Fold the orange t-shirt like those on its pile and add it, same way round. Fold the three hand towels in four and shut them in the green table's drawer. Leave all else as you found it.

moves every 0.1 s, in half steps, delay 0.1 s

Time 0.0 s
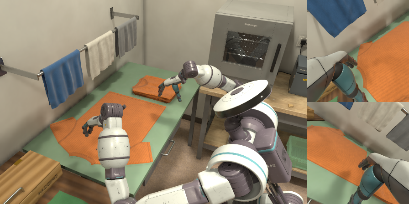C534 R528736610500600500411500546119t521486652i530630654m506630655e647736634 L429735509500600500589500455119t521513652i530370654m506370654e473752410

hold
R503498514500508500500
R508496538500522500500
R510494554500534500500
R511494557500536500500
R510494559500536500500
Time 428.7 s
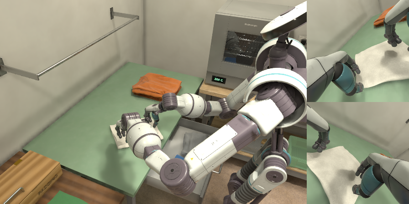C534 R499762571497600501434498575033t521531653i530584654m506585654e619746593 L459763538498600502558502419033t521469653i530415654m506415655e525699414

R522506468502530496500e486506455 L489504506501522498500
R521506470501530498500e488506456 L491504507500522500500
R520506469501528498500 L492504508500520500500
R516506472501526498500 L492506508500518500500
R515508476501522498500 L492506508500516500500
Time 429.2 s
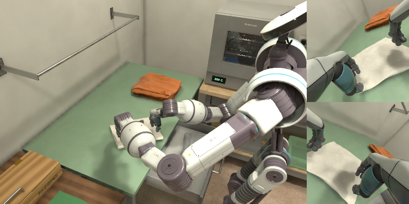C534 R506763564498600502458498591033t521531653i530584654m506585654e617749581 L456764540499600502540502408033t521469653i530415654m506415655e522697418

R509518484501512498500 L496516505500510500500e495498511
R502530494501504498500 L499526502
R500534500 L500532500
R500534500 L500532500
R498528499 L498528499
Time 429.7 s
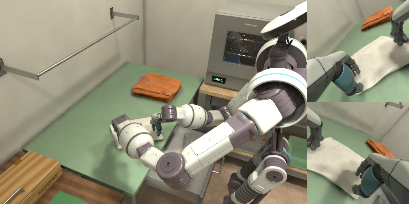C534 R508770561499600502468498595033t521531653i530584654m506585654e618750575 L455770541499600502532502405033t521469653i530415654m506415655e522698421

R500524500 L500524500
R500520500 L502522501
R500516500 L502516501
R500512500 L500512500
R500510500 L500508500
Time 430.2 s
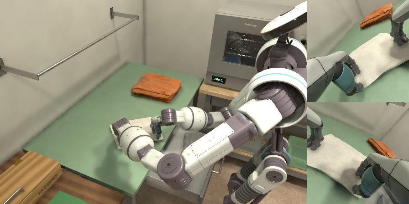C534 R508775561499600502467498594033t521531653i530584654m506585654e620751574 L455775541499600502532502405033t521469653i530415654m506415655e523700422

Lm500499500
hold
Lt500501500
hold
Rt500502500i500499500m500498500 Lt500498500i500501500m500501500
R500502500t500505500i500496500m500495500 L500504500t500495500i500504500m500505500
R500504500
Rt500505500i500496500m500495500 Lt500495500i500504500m500505500
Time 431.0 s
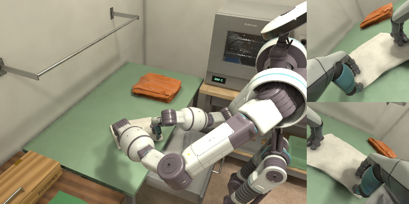C534 R508776561499600502467498594030t521533653i529583654m506584654e621752574 L455776541499600502533502405030t521467653i530416654m506417654e523701422

Rt500504500i500496500m500495500 L499504497t500495500i500504500m500505500
Rt500504500i500496500m500495500 Li500504500m500505500
Rt500505500i500495500m500495500 Lt500495500i500504500m500505500
Rt500505500i500495500m500495500 Lt500495500i500505500m500505500
Rt500506500i500495500m500495500 Lt500495500i500505500m500505500
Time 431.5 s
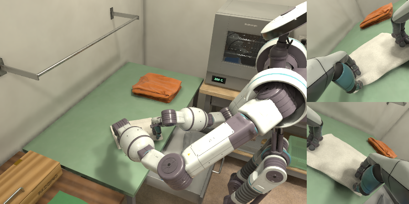C534 R508776561499600502467498594018t522538654i529577655m506577655e621752574 L455776541499600502533502405018t522461654i530422654m506424654e523701422

Rt500507500i500494500m500494500 Lt500494499i500505500m500505500
Rt500502499i500494499m500494499 Lt500493499i500505500m500505500
Ri500493499m500493499 Li500506500m500505500
Ri500492499m500493499 Lt500494500i500506500m500506500
Lt500499499i500507499m500501499
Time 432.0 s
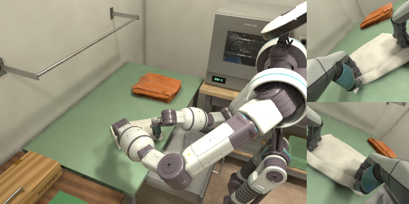C534 R508776561499600502467498594012t521539654i530572655m506570655e621752574 L455775541499600502533502405007t522457654i530428655m506429655e523701422

Ri500498499m500494499 Lt500499499i500508499
Rm500494500 Lt500491497i500506498m500504498
Ri500499500m500497500 Lt502479494i499511495m501508497
Rt501512497i500492498m501498498 Lt503469489i499517492m501511496
Rt502523493i500485495m501494496 Lt503468488i499519492m501511496
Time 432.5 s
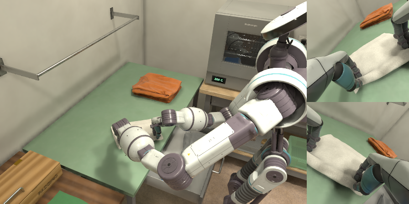C534 R508776561499600502467498594006t521539653i530568655m505563655e621752574 L455775541499600502533502405004t521456654i530432655m505432654e523701422

Rt503530489i499481492m501491495
Rt503527490
L499508497
Rt503527489i500482492 Li500520491
R500502500m501491495
R500496500 L498502499501500498500
R501486498e493498506 L499494502
R499478497503500499500e489496506 L499486502502500501500
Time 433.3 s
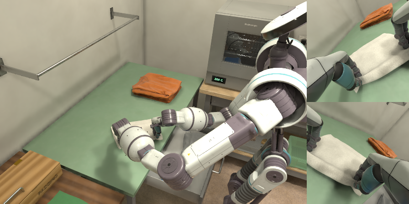C534 R508776560499600502467498594000t521544653i530565654m506564654e621752574 L455775541499600503533503405002t521454654i530432655m506432655e523701422

R499474497504500500500e490494504 L498476504504500502500
R498468499504500502500e490494504 L498470504504500502500
R500468500504500502500e490494504 L498468504504500502500
R501470503504500500500t503527490e489494506 L500470504504500500500
R499466506506500501500 L498466506504500500500
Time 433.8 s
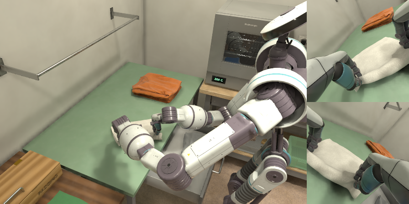C534 R507769560498600505467495594000t521544653i530565654m506563654e618751576 L455769542498600505532505406001t521454654i530432655m506433655e523699420

R497466507506500502500i499481492 L497466507504500502500
R496468509504500502500m500490495 L497468507506500502500
R498470510504500502500 L496470509
R499474508504500500500t502528489m501491496e494498493 L496474509504500502500
R499480508e497502486 L498478510504500500500
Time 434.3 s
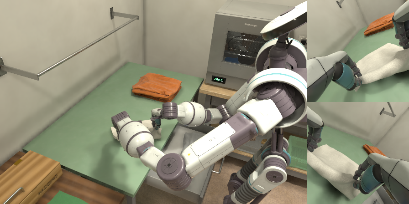C534 R507759563496599510468490594000t523544653i533564654m505561653e615749578 L454760544497600509533510406001t521454654i530432655m506432655e522697419

R498484506502500501500e498502488 L499484506
R499490502502500501500e498500495 L498490504502500501500
hold
Rm500492496
hold
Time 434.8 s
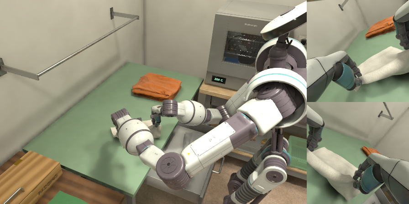C534 R506756564496599511468488594000t523544653i533564655m506561654e614749575 L453756546496599511532512406001t522454653i530432655m506432655e521696419

hold
Rt502529489i496481492
hold
hold
Ri490485494m501494497
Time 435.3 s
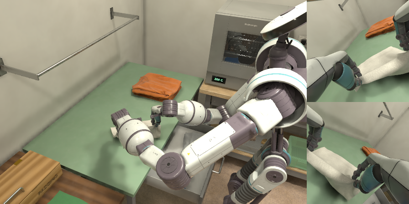C534 R507756564496599511468488594000t523547652i538561654m505558653e614749575 L453756546496599512533512406001t522454653i530432655m506432655e521696419

hold
Rt503526490i493482492m501493497
Rt506526490i499478490
Ri502477490
hold
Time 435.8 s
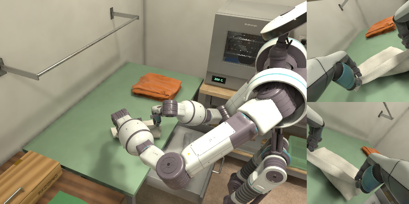C534 R506756564496599511468488594000t516548652i527566656m505558653e614749575 L453756546496599512533512406001t522454653i530432655m506432655e521696419

hold
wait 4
R497490507e498500495 L498490506
R496478514502500501500e495500491 L495478511
R495470517e493498491 L495468517502502501500
R493470521502500501500e493498491 L494468519
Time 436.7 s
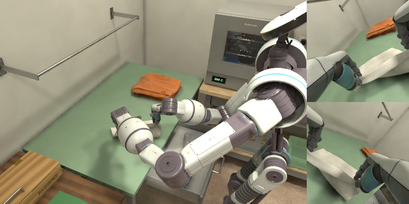C534 R506753566496599512468487594000t518549652i529566656m505557653e614749574 L453753548496599512532512406001t522454653i530432655m506432655e521695420

R492464525e489496491 L490464524502500501500
R491462527502500501500e487494495 L488462528
R491460531e486492498 L491460531502500501500
R490458535504500502500e482490501 L490456535
R488456538e480490507 L486456538502500501500
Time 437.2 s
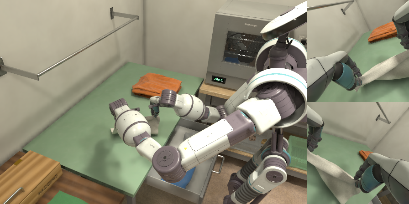C534 R504744572496599513468487594000t518549652i529566656m505557653e611748573 L450744554496599513532514406001t522454653i530432655m506432655e518693425

R487456540e478488510 L485458539502500501500
R486456544502500501500e477484514 L484458543502500501500
R483454545504500502500e474482520 L482456547502500501500
R483456549 L483456551502500501500
R484458554 L482458553
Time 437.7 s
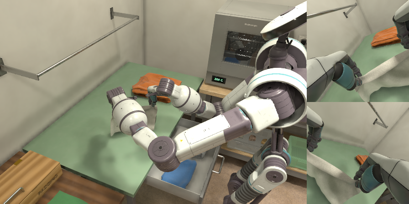C534 R499731584495599515468484593000t518549652i529566656m505557653e605744576 L446731566495599515532516407001t522454653i530432655m506432655e513689435

R482456558502500501500 L481456555501500503500e483476551
R482460558 L480458557e484476554
R482466558502500501500 L480466557502500501500e487480557
R480474557 L480472557502500501500
R480478557 L480476557
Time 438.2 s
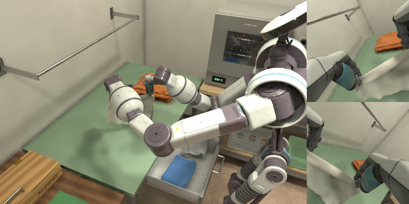C534 R494721599495599516468483593000t518549652i529566656m505557653e598738584 L441721581495599516532517407001t522454653i530432655m506432655e508684450

R483482556 L480480557
R483488556 L482488553
R482488553 L483486551
R483490549 L483488549501498503500
R485494546 L482492547
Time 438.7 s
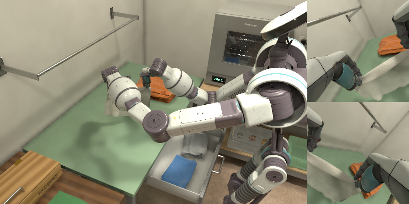C534 R489716614495599516468483593000t518549652i529566656m505557653e595733590 L436717596495599516532517407001t522454653i530432655m506432655e507680467

R486496542e495488526 L484494543
R487496540 L487494540
R490498535 L488496534
R490500528 L490498528
R494498515 L494498515
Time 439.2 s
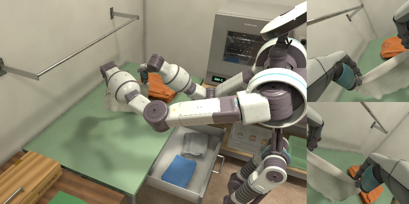C534 R486716624495599516468483593000t518549652i529566656m505557653e593730596 L433716606495599516532517407001t522454653i530432655m506432655e507677480

L498500504
hold
hold
hold
R501502503
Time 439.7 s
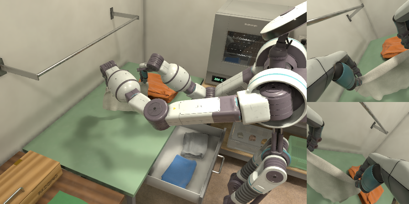C534 R485715625494599516468483593000t518549652i529566656m505557653e593729596 L432715608494598517532518407001t522454653i530432655m506432655e507676483

hold
hold
hold
hold
hold
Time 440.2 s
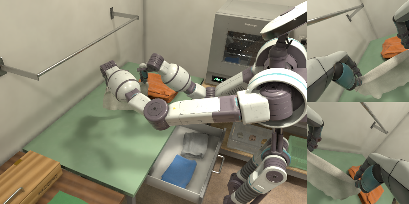C534 R485715626494599516468483593000t518549652i529566656m505557653e593729597 L432715608494598517532518407001t522454653i530432655m506432655e507676483

hold
hold
hold
hold
hold
